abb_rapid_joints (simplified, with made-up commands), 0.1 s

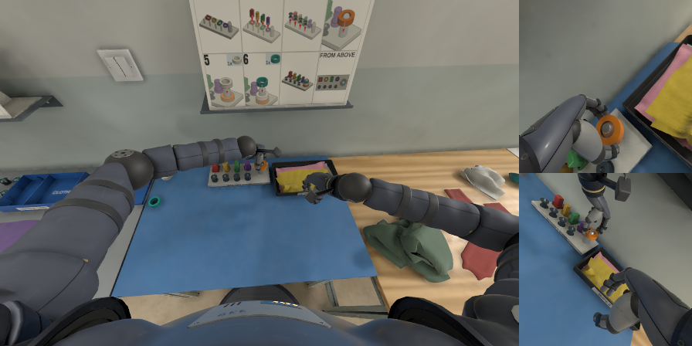R joints 48 60 -74 126 31 -63 57, 453 -189 108, 0 0 -100, 96 28 0, 39, tips 15 20 125, 24 74 126, 6 74 126, -10 40 66, -21 39 59. L joints 71 16 -95 75 43 -52 65, 632 -4 74, -2 -7 -100, -98 21 0, 51, tips 15 -13 124, 24 -78 125, 6 -78 125, -10 -43 56, -22 -42 50. Torso joints 754. Base. Head 0 52. Camera 125 0 658, 62 0 -79, 0 -100 0
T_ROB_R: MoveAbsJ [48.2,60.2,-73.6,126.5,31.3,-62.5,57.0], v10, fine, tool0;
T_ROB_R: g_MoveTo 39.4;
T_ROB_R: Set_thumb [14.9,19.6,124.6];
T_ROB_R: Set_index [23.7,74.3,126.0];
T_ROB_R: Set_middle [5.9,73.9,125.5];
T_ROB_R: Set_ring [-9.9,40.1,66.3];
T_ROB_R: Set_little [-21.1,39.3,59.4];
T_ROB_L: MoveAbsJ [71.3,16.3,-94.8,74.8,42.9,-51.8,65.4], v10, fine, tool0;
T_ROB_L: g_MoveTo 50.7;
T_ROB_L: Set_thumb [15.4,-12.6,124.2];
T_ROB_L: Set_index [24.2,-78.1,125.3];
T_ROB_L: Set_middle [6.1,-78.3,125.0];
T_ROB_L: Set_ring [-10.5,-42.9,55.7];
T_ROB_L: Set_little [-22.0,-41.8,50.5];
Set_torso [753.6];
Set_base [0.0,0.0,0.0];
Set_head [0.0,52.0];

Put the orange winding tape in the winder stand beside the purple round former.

T_ROB_R: g_MoveTo 39.5;
T_ROB_R: Set_thumb [15.1,19.5,124.9];
T_ROB_R: Set_little [-21.5,39.3,59.3];
T_ROB_L: MoveAbsJ [70.7,16.1,-94.9,74.2,42.4,-51.3,65.4], v40, fine, tool0;
T_ROB_L: g_MoveTo 35.7;
T_ROB_L: Set_thumb [15.5,-27.6,123.2];
T_ROB_L: Set_index [22.7,-70.7,124.3];
T_ROB_L: Set_middle [5.9,-71.1,123.1];
T_ROB_L: Set_ring [-10.7,-43.2,55.5];
T_ROB_L: Set_little [-21.6,-41.8,50.4];
Set_base [0.1,0.0,0.0];
